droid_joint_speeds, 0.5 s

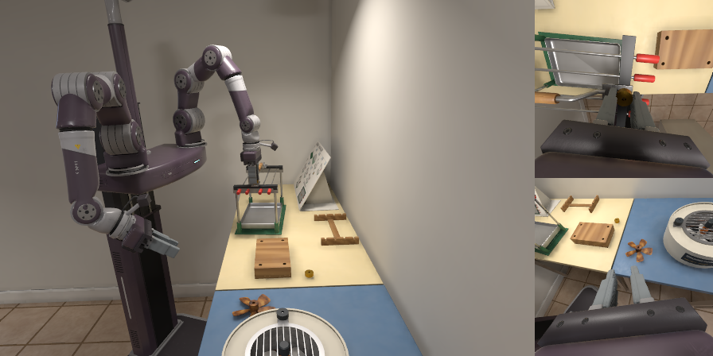R joints 64 23 55 90 -113 -54 -166, 330 -360 218, 58 50 -64, 65 -76 0, 26. L joints -6 9 41 111 -1 19 -166, 352 159 243, 1 0 -100, 13 -99 0, 27. Torso joints 855. Base. Camera 836 -962 631, -34 89 -30, 94 34 -5

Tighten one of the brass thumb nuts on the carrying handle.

[0.00, 0.00, 0.00, 0.00, 0.00, 0.00, 0.00, 0.72, 0.00, 0.00, 0.00, 0.00, 0.01, 0.00, 0.00, 0.55, 0.000, 0.000, 0.000, 0.000]
